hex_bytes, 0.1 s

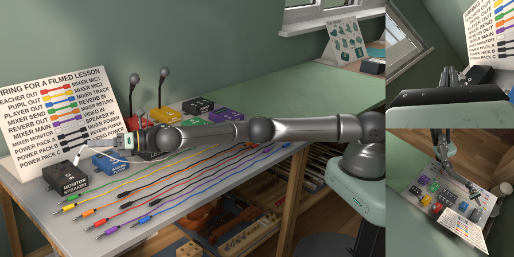R -278 535 990, -98 0 -19, -16 50 85, 2. Base. Camera 687, 1 43 90, 100 -3 0

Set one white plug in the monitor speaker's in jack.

8067FF804800800800FFC800800800
